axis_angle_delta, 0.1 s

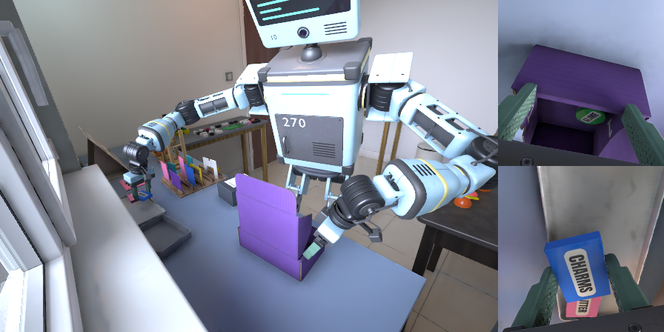R 485 -596 63, 2 -21 -98, 100 -1 2, 49. L 449 155 86, -7 -44 -89, 99 -15 0, 90. Base. Camera 944 280 552, -76 -51 -41, -53 85 -7

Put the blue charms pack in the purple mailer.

right position: -1.7 2.8 3.5; rotation: 0.02 0.13 0.99 4.1; gripper: 4.6
left position: -0.1 0.2 -1.5; rotation: 1.00 0.05 -0.03 1.0
base: 0.0 0.0 0.0
